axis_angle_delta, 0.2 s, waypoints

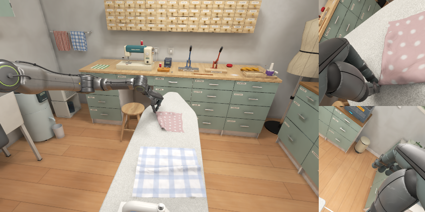R 709 45 1567, 0 0 -100, 100 0 0, 114, tips 18 -13 147, 25 124 148, 5 125 149, -15 125 145, -33 123 122. L 534 775 913, -12 13 -99, -73 -69 0, 0, tips 17 -49 148, 19 -64 150, 8 -54 74, -12 -51 67, -26 -50 61. Camera 686 -169 1469, -11 87 -48, 99 14 1

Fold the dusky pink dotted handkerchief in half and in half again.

right position: 0.0 0.0 0.0; rotation: 0.44 -0.89 0.16 0.1
left position: -1.0 0.5 -1.7; rotation: -0.69 -0.65 0.31 9.8; thumb: 0.2 -1.6 -0.6; index: 0.3 1.7 -0.6; middle: 0.0 0.1 0.1; ring: 0.0 0.0 0.0; little: 0.1 0.1 0.1
